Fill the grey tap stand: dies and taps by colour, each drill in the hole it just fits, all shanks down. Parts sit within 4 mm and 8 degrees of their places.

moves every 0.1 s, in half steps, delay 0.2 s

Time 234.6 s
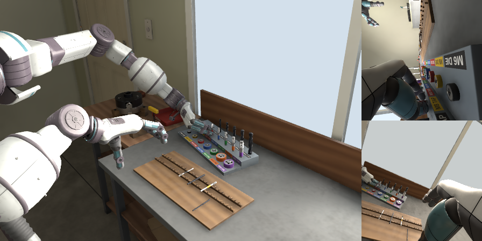C526 R463626469526592530583463542119t521486652i530630654m506630654e371611342 L526682599586546480515515598000t522455653i524426655m509445580e403582642

L490494502
L470482505
L454470502502508501500t500501500m500500502
L450468493504518502500m500499505
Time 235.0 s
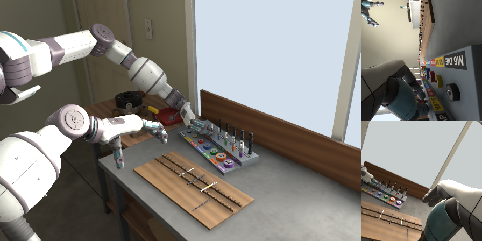C526 R463627469526592530583463542119t521486652i530630654m506630654e371611342 L525681599586546480515515598002t522457653i525426655m509445580e399582644

L459470475506534501500i499500500m500501505
L472478462509550500500m500501509
L482486451513562500500m499501508
L490490444516566499500t500501500
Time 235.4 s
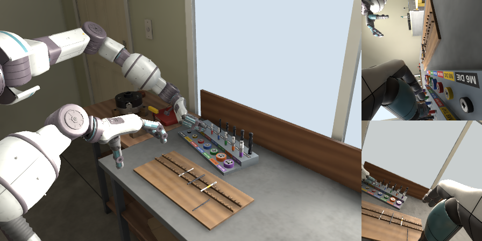C526 R463626469527592530583463542119t521486652i530630654m506630654e371611342 L515675596582547468531511595002t522458653i524425655m509445585e395580646

L492492436520568496500
L494492430522568495500m500500501
L496494427526568493500m500500501
L501494422529566492500
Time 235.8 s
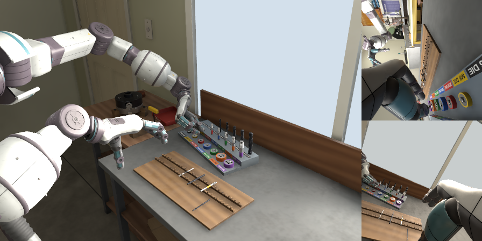C526 R463626469526592529583463542119t521486652i530630654m506630654e371611343 L511673582559552438573498568003t522459653i524425655m508446592e407581640

L501494418532564489500
L501494413535562488500
L498494410538560487500
L500492406540558486500e568490449
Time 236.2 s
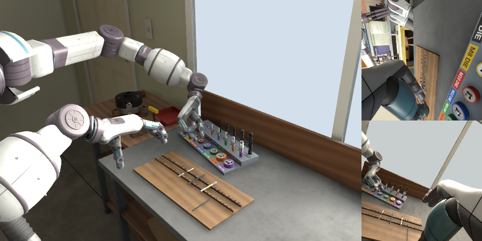C526 R463626469526592529583463542119t521486652i530630654m506630654e371611343 L510672568537562430593483533003t522459653i524425655m508446593e420582632

L498492401545554486500e574484441
L497492398549552486500
L496494395555548489500
L494496394557544493500
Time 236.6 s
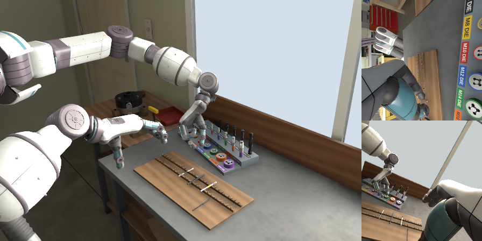C526 R463626469526592529583463542119t521486652i530630654m506630654e371611343 L509671549517578440595470489003t522459653i524425655m508446593e434580621

L495500393558540495500
L494506394559536498500e600478362
L495514406555530501500
L496522422549522504500
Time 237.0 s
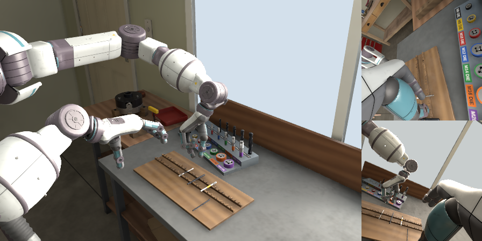C526 R463626469526592529583463542119t521486652i530630654m506630654e371611343 L507672530508595470584477451003t522459653i524425655m508446593e452577599

L496532449536514504500
L500538473523508503500
L499532493
L500518500504502502500
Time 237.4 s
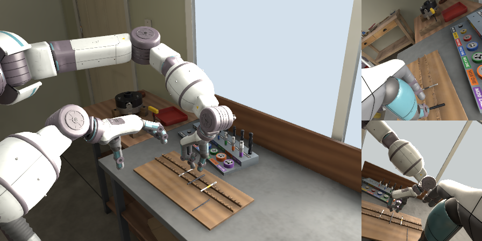C526 R463627469526592530583463542119t521486652i530630654m506630654e371611342 L506678517503600500576498436003t522459653i524426655m508446593e464578577

hold
L498500499500500500500
hold
hold
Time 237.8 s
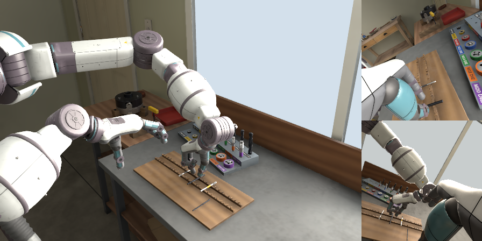C526 R463626469527592529583463542119t521486652i530630654m506630654e371611343 L506681517502600502576499435003t522459653i524426655m508446593e465579575

L499510502
L499522502
L499530502
L500528500499500497500
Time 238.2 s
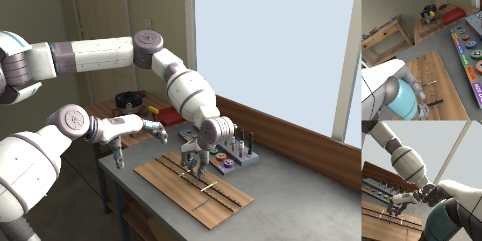C526 R463626469527592530583463542119t521486652i530630654m506630654e371611342 L506682517503600502576499435003t522459653i524426655m508446593e465580575

L500524500
L500518500
hold
hold
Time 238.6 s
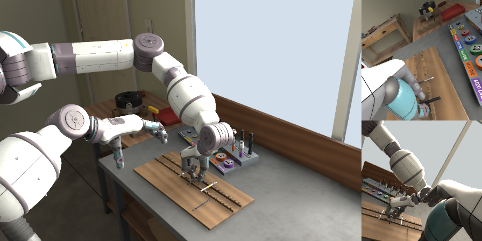C526 R463626469526592530583463542119t521486652i530630654m506630654e371611342 L506687517504600502576498435003t522459653i524426655m508446593e465583574

Lt499498500i500502500
Lt500495500i501505500
hold
Lt500495500i501506500
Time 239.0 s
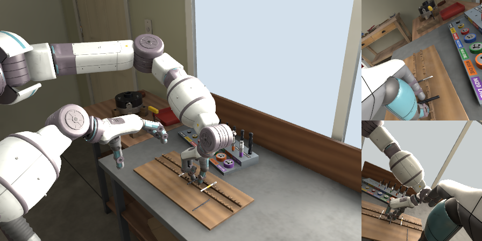C526 R463626469526592530583463542119t521486652i530630654m506630654e371611342 L506688517504600501576498435002t521458653i524426655m508446593e465583574

Lt500495500i501505500
Lt500498499i500502499
Lt501493497i501507497m500500498
L500502500t501489496i502512495m500501496
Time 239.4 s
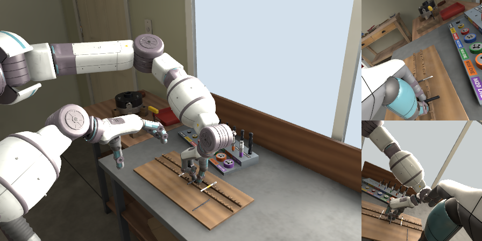C526 R463626469526592530583463542119t521486652i530630654m506630654e371611342 L506688517504600501576498435000t521454654i525431656m508446593e465583574

Lt501487495i502514495
Lm500500496
Lm501500496
Lt502488496m501500496
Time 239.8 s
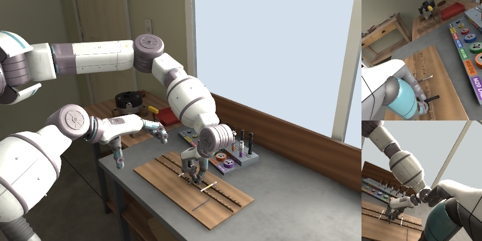C526 R463626469526592530583463542119t521486652i530630654m506630654e371611342 L506688517504600501576498435000t521453653i525432655m508446589e465583574

Lm500500496
L498500499504498497500
L495500497512500484500m500500496e505486489
L492500494527500469500
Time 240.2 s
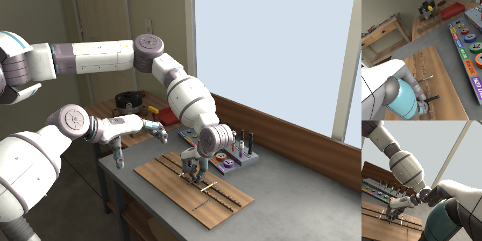C526 R463626469526592530583463542119t521486652i530630654m506630654e371611342 L506688518504600502576498435000t521453652i525432655m509446584e465583574

L488500492540500451500m500500497
L487504489550500440500m500499498
L487510489552500436500
L491512491546500443500
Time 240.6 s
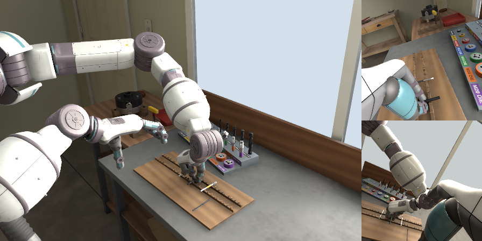C526 R463626469526592529583463542119t521486652i530630654m506630654e372611342 L505688517529593522575492435000t521453652i525432655m509446581e468580566

L496508496529500463500m500499499
L498500499
L500484504
L500468504497498501500e498474513
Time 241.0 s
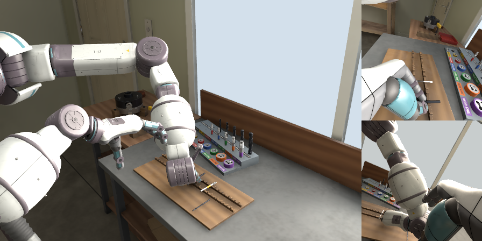C526 R463627469526592530583463542119t521486652i530630654m506630654e372611342 L505688516557570544571485431000t521453652i525432655m509445579e470582555

L500448504483496503500
L500434509467492504500
L496432516451486505500
L491436522439482506500
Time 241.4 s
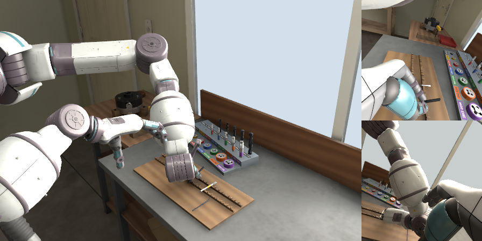C526 R463626469526592530583463542119t521486652i530630654m506630654e371611342 L505681517555573540573481434000t521453652i525432655m509444579e468575564

L488438528434478507500
L486440533433478509500e416488659
L486446542432476511500e402498657
L489452553433474514500
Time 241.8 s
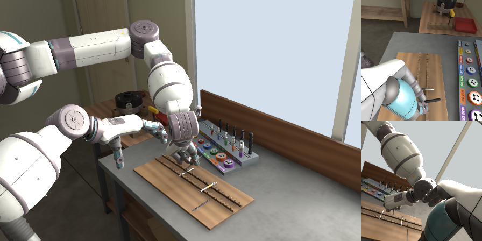C526 R463626469526592530583463542119t521486652i530630654m506630654e371611342 L503668520549586513581461456000t521453652i525432655m509444579e455570595

L496464567435472515500
L504474578435472514500
L511484586436470517500
L516490588437468518500
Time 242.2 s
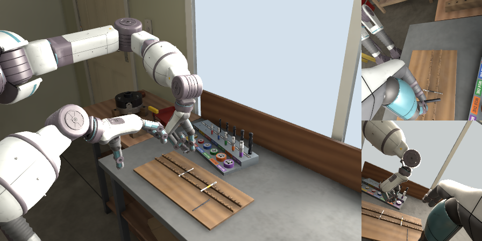C526 R463626469527592530583463542119t521486652i530630654m506630654e371611342 L501659532541588477590457496000t521453652i525432655m509444579e434574621

L519494592439464519500
L522496596441462520500
L524502601445460520500
L526504605447458521500
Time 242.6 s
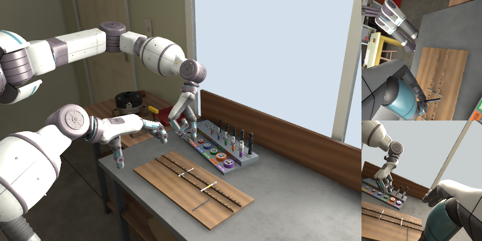C526 R463626469527592530583463542119t521486652i530630654m506630654e371611342 L503657547538580454592473529000t521453652i525432655m509444579e416578635

L526504609450452520500
L528504614455448518500e455510522
L532506621462444514500e454510522
L537508623469440509500e450510520
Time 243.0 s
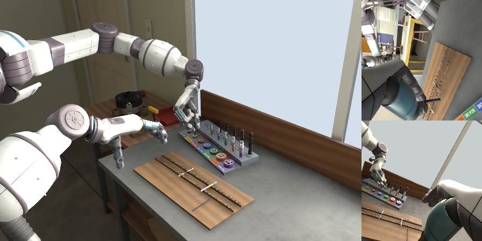C526 R463626469527592530583463542119t521486652i530630654m506630654e371611342 L508657568544567440579502561000t521453652i525432655m509444579e406580641

L542510622476436504500e449506522
L543516615483436498500t503488496e452506521
L546524605490440493500e459504515
L546530592497444487500e465508512
